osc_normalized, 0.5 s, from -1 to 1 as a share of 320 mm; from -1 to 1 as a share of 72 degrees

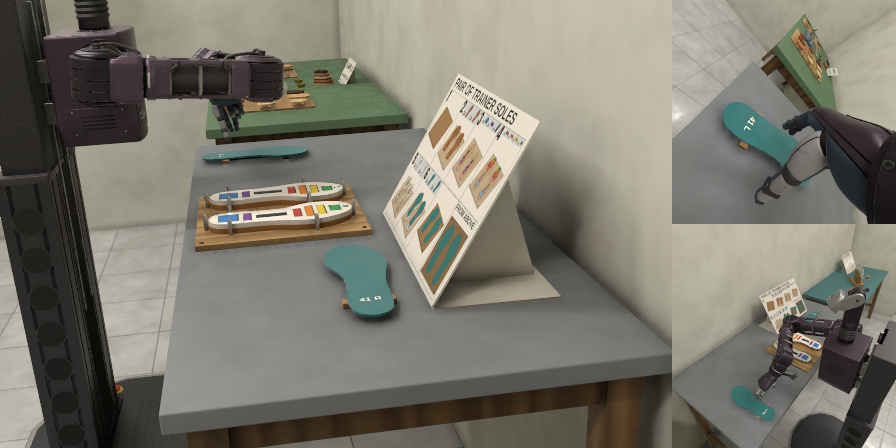R 292 230 84, 21 -4 -98, 18 98 -1, 81, tips 12 -9 104, 20 87 105, 5 87 105, -9 34 56, -18 33 50. Base. Camera 340 -1625 502, 10 93 -34, 99 -13 -5

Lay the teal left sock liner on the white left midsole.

[0.001, -0.006, 0.001, 0.000, 0.000, 0.000, -1.00, 0.000, 0.000, 0.000, 0.000, 0.000, 0.000, 0.000, 0.000, 0.000, 0.000, 0.000, 0.000, 0.000, 0.000, 0.000, -0.008, 0.050, 0.000]
